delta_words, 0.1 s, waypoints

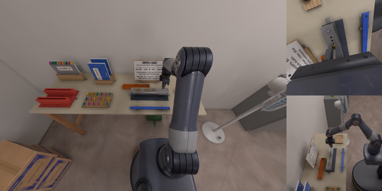R 172 596 561, 1 100 0, -1 0 -100, 10. Base. Head 0 52. Camera 723, 0 79 62, 100 0 0

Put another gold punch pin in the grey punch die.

R left 23 down 5 away 8 tipaway 0 close 10 B500501500 E499500
